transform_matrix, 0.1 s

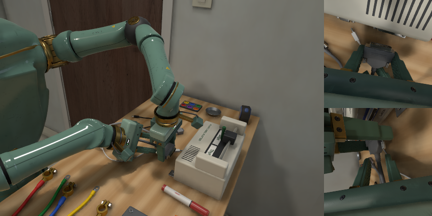R 556 281 849, 40 80 -44, 7 -51 -86, 30. L 600 287 845, -3 13 -99, 15 -98 -14, 54. Camera 901 -163 1301, -51 70 -49, 79 61 5
right matrix: 0.915 0.073 0.397 0.556 -0.308 -0.508 0.805 0.281 0.261 -0.858 -0.442 0.849; gripper: 0.030
left matrix: 0.989 0.147 -0.033 0.600 0.150 -0.979 0.134 0.287 -0.013 -0.138 -0.990 0.845; gripper: 0.054

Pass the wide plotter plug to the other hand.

right matrix: 0.915 0.074 0.397 0.554 -0.308 -0.508 0.805 0.278 0.261 -0.858 -0.442 0.851
left matrix: 0.988 0.148 -0.032 0.600 0.151 -0.979 0.135 0.288 -0.011 -0.138 -0.990 0.846; gripper: 0.044
